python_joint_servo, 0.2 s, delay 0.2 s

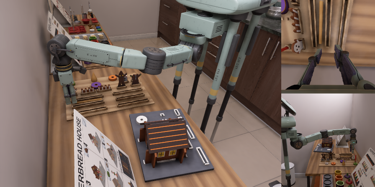R joints -17 101 86 59 82 98 156, 857 -152 77, 0 -1 -100, 32 95 -1, 38. Torso joints 575. Base. Camera 1081 579 618, -53 -61 -59, -77 64 3
arm.servo_j([-0.293, 1.760, 1.504, 1.034, 1.437, 1.718, 2.714])
arm.gripper.move(0.038)
torso.move(0.575)
base.move(0.000, 0.000, 0.000)

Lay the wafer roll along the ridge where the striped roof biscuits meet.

arm.servo_j([-0.274, 1.730, 1.524, 1.025, 1.456, 1.692, 2.746])
